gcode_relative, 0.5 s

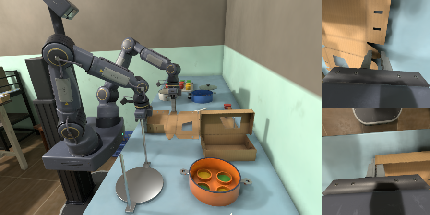R 369 -111 31, 0 11 -99, 2 99 11, 2. L 493 100 43, -1 -23 -97, 2 97 -23, 23. Base. Camera 576 -883 457, -14 92 -38, 99 13 -6

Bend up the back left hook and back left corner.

T1 G91 G1 X0.1 Y2.6 Z-5.7 A-5.6 B-0.1 C0.3 S0.0
T2 G91 G1 X0.1 Y-9.0 Z-21.9 A17.5 B-0.4 C0.0 S23.4
